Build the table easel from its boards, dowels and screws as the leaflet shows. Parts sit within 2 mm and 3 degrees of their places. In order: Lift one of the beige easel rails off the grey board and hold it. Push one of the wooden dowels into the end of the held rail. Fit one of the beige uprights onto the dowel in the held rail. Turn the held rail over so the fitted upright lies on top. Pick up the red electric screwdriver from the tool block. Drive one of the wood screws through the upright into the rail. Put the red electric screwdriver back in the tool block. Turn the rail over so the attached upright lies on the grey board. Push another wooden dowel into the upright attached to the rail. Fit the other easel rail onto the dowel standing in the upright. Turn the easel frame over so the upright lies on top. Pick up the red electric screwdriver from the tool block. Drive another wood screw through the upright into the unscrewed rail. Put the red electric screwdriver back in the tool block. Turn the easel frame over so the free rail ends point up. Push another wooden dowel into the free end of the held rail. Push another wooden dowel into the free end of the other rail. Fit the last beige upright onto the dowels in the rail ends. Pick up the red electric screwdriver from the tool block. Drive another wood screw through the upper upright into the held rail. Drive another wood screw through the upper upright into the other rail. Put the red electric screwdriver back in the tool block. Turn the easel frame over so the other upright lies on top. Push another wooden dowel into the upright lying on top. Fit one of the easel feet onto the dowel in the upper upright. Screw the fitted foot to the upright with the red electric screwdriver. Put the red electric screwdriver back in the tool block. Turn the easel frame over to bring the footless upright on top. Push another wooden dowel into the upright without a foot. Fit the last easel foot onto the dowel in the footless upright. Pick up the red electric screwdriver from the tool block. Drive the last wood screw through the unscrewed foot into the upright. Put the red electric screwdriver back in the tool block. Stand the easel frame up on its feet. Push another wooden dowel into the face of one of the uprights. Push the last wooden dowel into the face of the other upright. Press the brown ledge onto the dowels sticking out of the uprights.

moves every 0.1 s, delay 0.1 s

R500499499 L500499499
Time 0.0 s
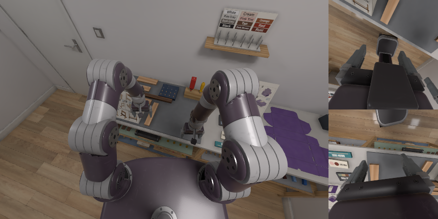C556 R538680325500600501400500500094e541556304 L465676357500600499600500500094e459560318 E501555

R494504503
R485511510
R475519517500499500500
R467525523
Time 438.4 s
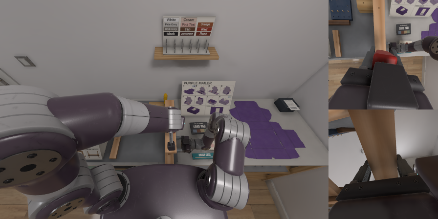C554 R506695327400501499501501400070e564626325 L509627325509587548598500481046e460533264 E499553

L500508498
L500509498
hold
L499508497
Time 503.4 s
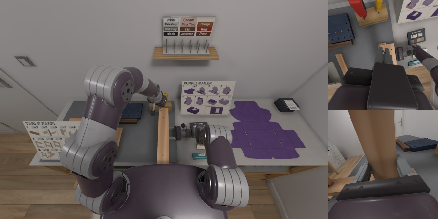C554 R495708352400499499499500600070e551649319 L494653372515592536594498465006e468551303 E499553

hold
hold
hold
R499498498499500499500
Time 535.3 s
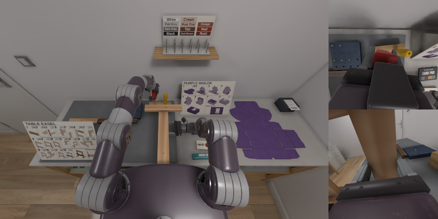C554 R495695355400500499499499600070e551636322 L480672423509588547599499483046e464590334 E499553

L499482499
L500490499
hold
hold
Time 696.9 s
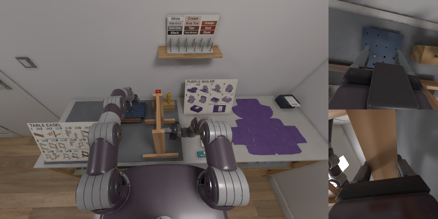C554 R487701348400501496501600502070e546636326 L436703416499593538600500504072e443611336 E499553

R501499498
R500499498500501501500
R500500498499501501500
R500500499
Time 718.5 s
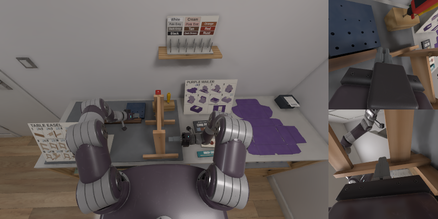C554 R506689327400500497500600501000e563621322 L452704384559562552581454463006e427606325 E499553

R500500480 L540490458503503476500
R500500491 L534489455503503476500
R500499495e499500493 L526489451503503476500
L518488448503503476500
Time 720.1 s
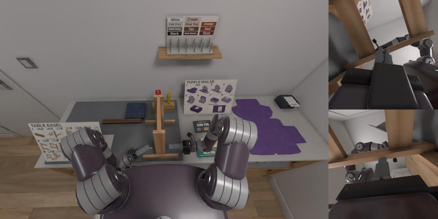C554 R506690320400500496500600501000e564621319 L476690320585474547502414448006e416639306 E499553

L500499498
hold
hold
hold
R500500499 L500500500
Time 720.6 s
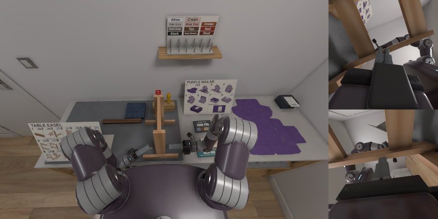C554 R506690320400500496500600501000e564621319 L476690320585474547502414448006e416639306 E499553

hold
R501500500
hold
L500499499
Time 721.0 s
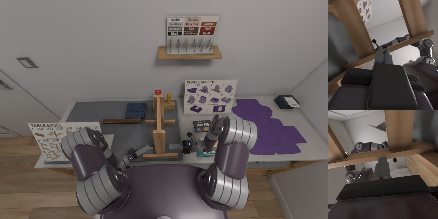C554 R506690320400500496500600501000e564622319 L476690320585474547502414448006e416639306 E499553

hold
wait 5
R497499499 L503498500
R494499499 L506498500
R493499499 L507497500
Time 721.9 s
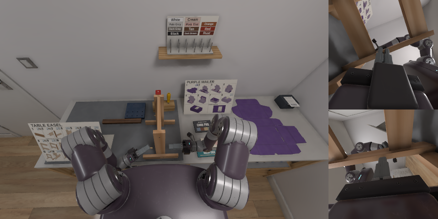C554 R505690320400500496500600501000e563622320 L477690321585474546502414448006e417639307 E499553

R493499499 L508497500
R494499499 L507498500
R494500499 L506499499
R493500500500501500500 L505499499
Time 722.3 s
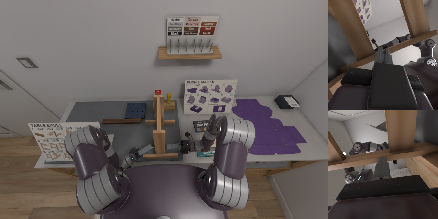C554 R502690320400500496500600501000e560622320 L480689321585474546502414448006e421638309 E499553

R494499500 L504500499
R496499499 L504500499
L504500499
R498499499
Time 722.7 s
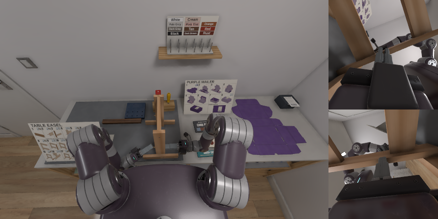C554 R500690320400500497500600501000e559622320 L481689321584473547502414448006e422639310 E499553

L502500499
hold
hold
R497499499 L505500498
L507501498
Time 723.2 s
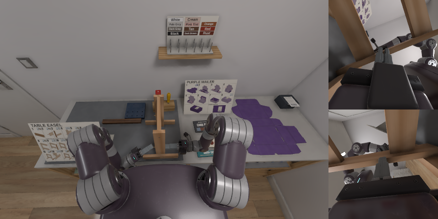C554 R500690321400500496500600501000e559622320 L482689321584473547502414448006e422638310 E499553

L504500498500501500500
R498499499 L501500499500501500511
L500500499
hold
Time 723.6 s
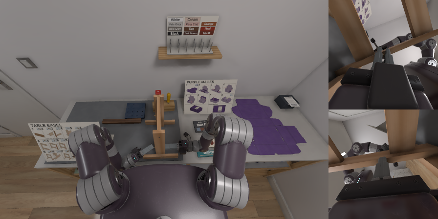C554 R500690320400500496500600501000e558621320 L482689321584473546501414448017e423639310 E499553

hold
L498499499
R500499499 L492499497
L487498495
L492495492
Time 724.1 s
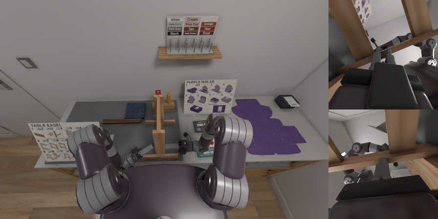C554 R500690320400500497500600501000e558621320 L480689320584473546501414448017e419638308 E499553

L501493490
L507495493
L509498497
R497500499 L509500498
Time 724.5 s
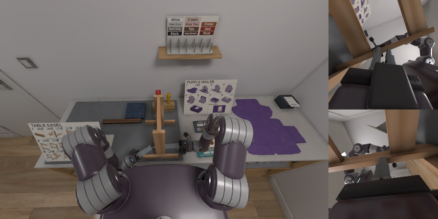C554 R500690321400500497500600501000e559621320 L480687318584473546501414448017e419637307 E499553

R494500499 L510500498
R491500498 L513500499
R490500498 L513500499
R489500498 L512499498
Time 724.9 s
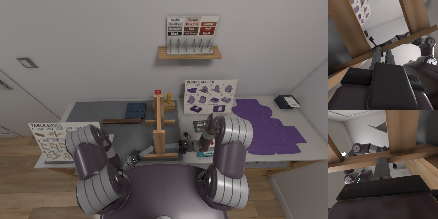C554 R500690321400500496500600501000e558622321 L482688318584473547502415448017e421638308 E499553

L511499499499502500500
L511499499
hold
hold
R498500498 L497499499
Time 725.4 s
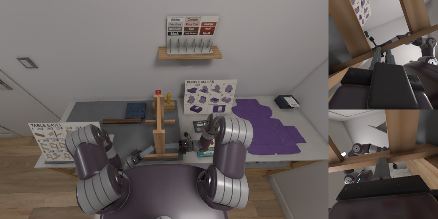C554 R500690321400500496500600501000e559622321 L483688318584474548503415448017e422638309 E499553

R507500498 L484499502500501501500
R516499499 L473501512502496509500
R519499499 L472504521503490516503
R513499499 L477507527504488522500
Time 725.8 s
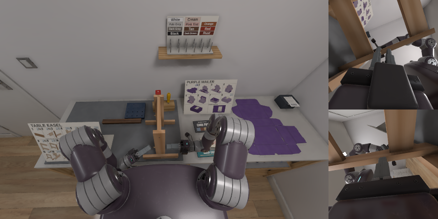C554 R505690320400500497500600501000e564622319 L475688321584481551513416448017e413632305 E499553

R507499500 L482509529504488525500
L484510526504490527500
L485510524503492528504
L485510521502494528500
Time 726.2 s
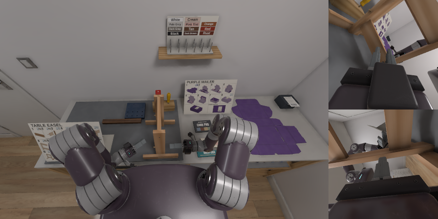C554 R507690321400500497500600501000e565622319 L466693334576509564551432448024e413618307 E499553

L485510519502496529500
L486510517502499529500
L486510517502501528505
L485509517501502528500
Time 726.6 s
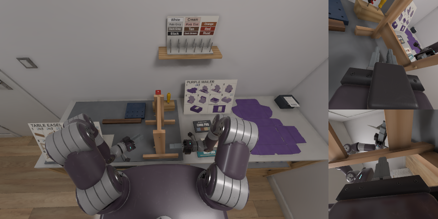C554 R507690321400500497500600501000e565622319 L460698342563538568577462449029e418606310 E499553

L485508517501503529500e523474499
L484506518501504529500
L483505519501505529504
L482504521500505528500
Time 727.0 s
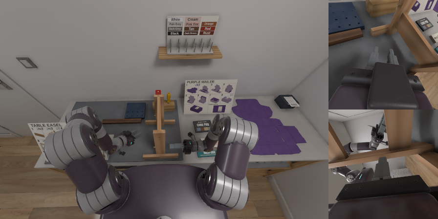C554 R507690321400500497500600501000e565621319 L452701351545561565583499444033e427596310 E499553

L480504523500505528503
L478503526499505529500
L475502529498504529504
L472501533496503529500
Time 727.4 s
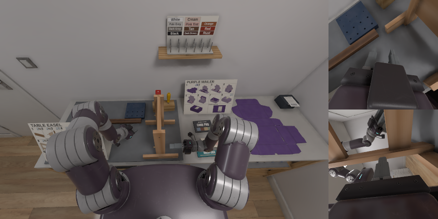C554 R507690321400500497500600501000e565621319 L443703362520576562571532437040e436591312 E499553

L469500537494503528505
L468500539491503522500
L468500537490503517504
L475499525492504510500
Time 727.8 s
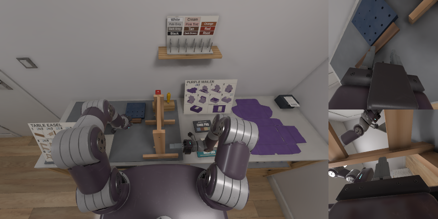C554 R507690321400500497500600501000e565621319 L429704378494585552552547429049e439595315 E499553

L483499513494504504500
L484500507495503502500
L486500507496503502500
L487500507496502502500
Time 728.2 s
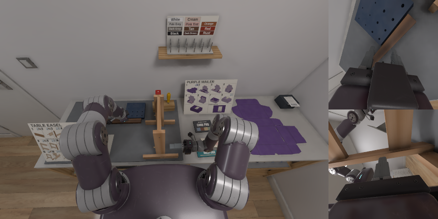C554 R507690320400500497500600501000e565621319 L422705384491589544544543421049e435593324 E499553

L487499508496502502500
L487499507496503502500
L491500503497503501500
hold
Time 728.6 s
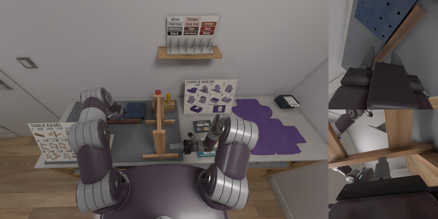C554 R507690320400500497500600501000e565621319 L417705387490592538539539417049e432591331 E499553

hold
hold
L497498500499500500505
L489499501496502501500
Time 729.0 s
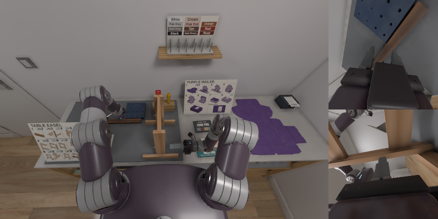C554 R507690320400500497500600501000e565621319 L416705387490592538539539416049e431591331 E499553

L483501502494504500500
L480502502493505499500
L480501502493505500500
L476501500492507503503
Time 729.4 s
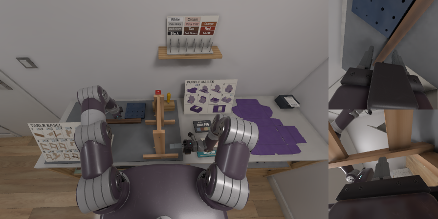C554 R508690320400500497500600501000e565621319 L409706388491595530534531411054e426595332 E499553

L468502498489512509500
L463502496488515513500
L468500496490513514500
L478500497493510511500
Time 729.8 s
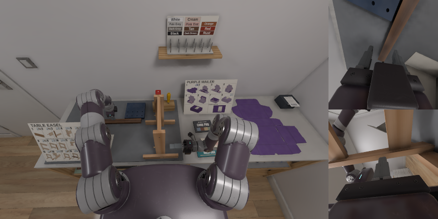C554 R508690320400500497500600501000e565621319 L395707387483597516513518403057e423602332 E499553

L488499499497506507500
L496499499499503504500
L499499499
hold
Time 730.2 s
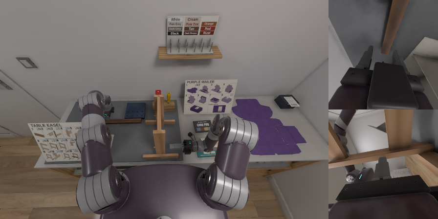C554 R507690320400500497500600501000e565621319 L391708387476596513504514401057e423604332 E499553

hold
hold
L501498499
hold
hold
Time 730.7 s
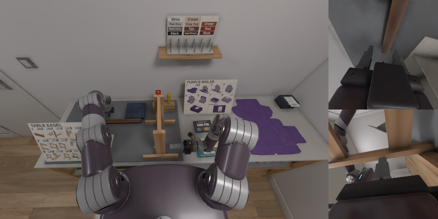C554 R508690320400500497500600501000e565621319 L390708387476596513504514401057e423603332 E499553

hold
L500500499
L502507498
L504516497
L505524496
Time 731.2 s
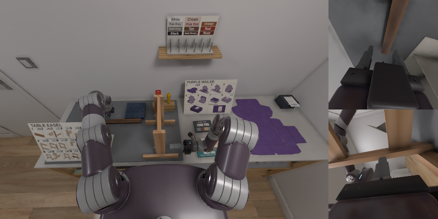C554 R507690320400500497500600501000e565621319 L391709387475596513504514401057e423605332 E499553

L505527496
L504526497
L502522498
L500516499
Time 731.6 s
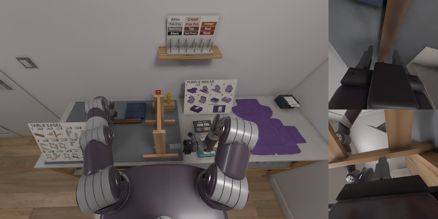C554 R507690320400500497500600501000e565621319 L393722386476596513504514401057e424617333 E499553

L500511499
L500506499
L501502499
hold
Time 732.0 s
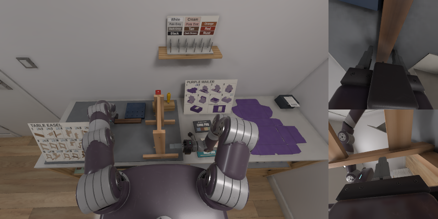C554 R508690320400500497500600501000e565621319 L393727386476596513504514401057e424621332 E499553

hold
L500499499
L500499499500501500460
L500499499500501500460
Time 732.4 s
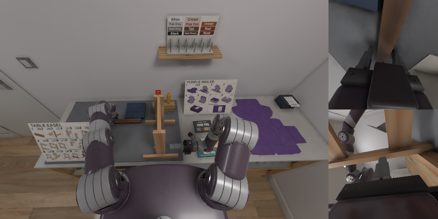C554 R507690320400500497500600501000e565621319 L393727386476596513503514401037e424621332 E499553

L500498500501500500463
L500500500
hold
hold
hold
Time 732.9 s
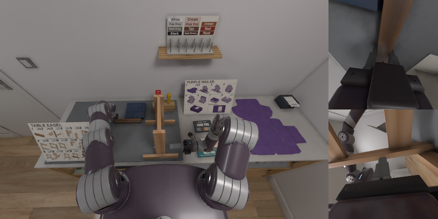C554 R507690321400500497500600501000e565621319 L393727386476596513503514401035e424621332 E499553

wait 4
R499500499 L500489499
R497500499500499500500 L501478499500499499500
R498499499 L502468499501495496500
L502462498504490494500
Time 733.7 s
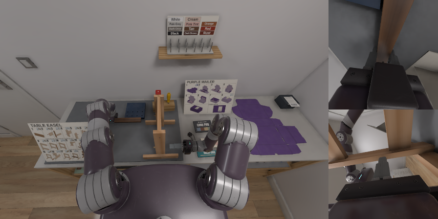C554 R507690320400500496500600501000e564621319 L393721386476596513505515401035e423612332 E499553

L502464499507484490500
L503468501509478487500
L502467502512477488500
L500462503515477491500
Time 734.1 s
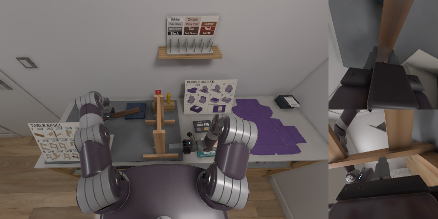C554 R507690320400500496500600501000e564621319 L394706387486597520534524409035e420597330 E499553

L499458504517478495500
L499457505519480498500
L502468504515487499500
L503481503509492500500
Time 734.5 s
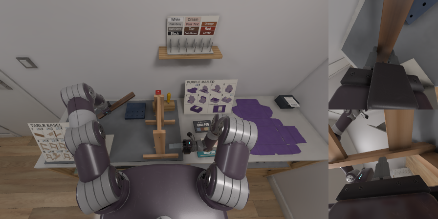C554 R507690320400500496500600501000e564621319 L393689389482590541561542433035e421581325 E499553

L503487504507495500500
L506487505507496499500
L508486505508496498500
L508486504508496498500
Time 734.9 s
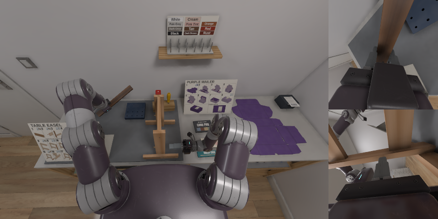C554 R507690320400500496500600501000e565621319 L395683391479585548567549444035e423577324 E499553

L514487506510495497500
L530489513517494494500
L545492516520495490500
L554497508517500485500
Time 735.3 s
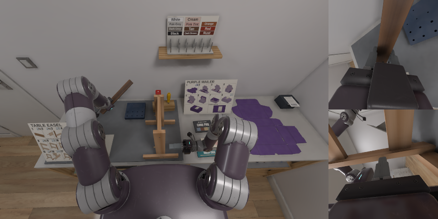C554 R507690321400500496500600501000e565621319 L404679396479574563575554461035e429576325 E499553

L555501494512505481500
L551500480508507475500
L544497471504506472500
L537496466501505470500
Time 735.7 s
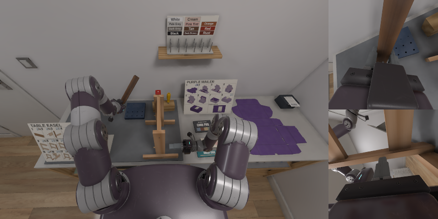C554 R507690320400500496500600501000e564621319 L426678392505565576587535465035e430575324 E499553

L531496465498504469500
L528495466496504470500
L525493469495504471500
L524492471493504471500
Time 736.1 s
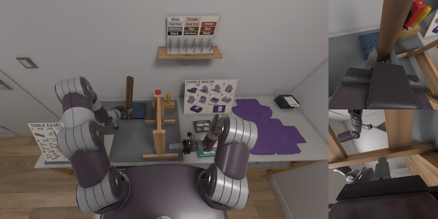C554 R507690321400500496500600501000e564621319 L440676378536558573592492461035e423575321 E499553

L524491472492505472500
L524490472492507473500
L523490473491508473500
L523490472489509474500
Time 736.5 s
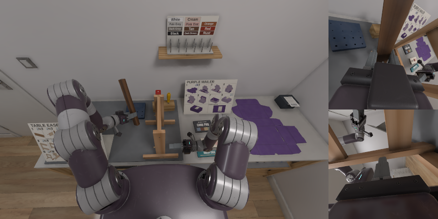C554 R507690321400500496500600501000e564621319 L451672367564544563576451458035e417578320 E499553

L522490472488511476500
L522491471486513477500
L521492470485515479500
L521494468485516481500
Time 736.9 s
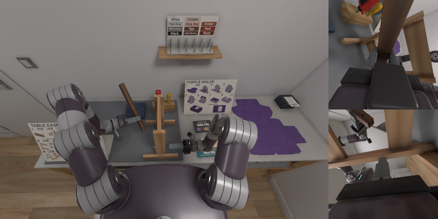C554 R507690321400500496500600501000e564621319 L461668355586527543545419461035e414584322 E499553

L519496468484517483500
L516500467483518486500
L514505467483520488500
L511511470483520490500
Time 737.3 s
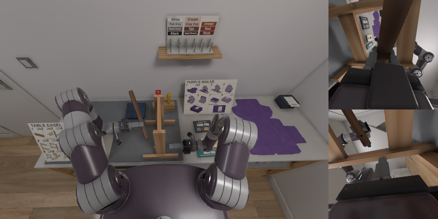C554 R507690321400500496500600501000e564621319 L469667341598511513514404477035e416593326 E499553

L506515474484520492500
L502516480489517496500
L500513487493512498500
L500507493496507499500
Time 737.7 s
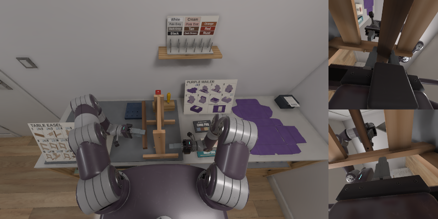C554 R507690320400500496500600501000e564621319 L472673330599501484500400497035e418606329 E499553

L500503496
hold
hold
hold
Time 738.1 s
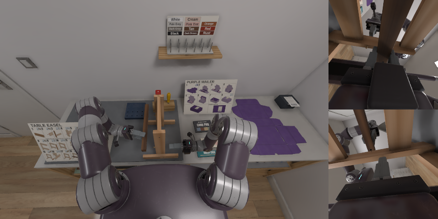C554 R507690320400500496500600501000e564621319 L472675329598499479499400500035e419607330 E499553

hold
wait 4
R497499499 L505511499
R494499499 L510524500
R493500499 L514533500
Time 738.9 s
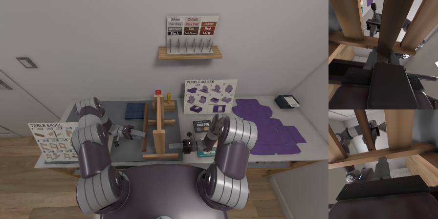C554 R506690321400500496500600501000e563621320 L473679329598499479499400500035e420613331 E499553

R493500499 L516534500500499501500
R493499499 L515522499
R493499498 L513507499
R494499498 L509500499
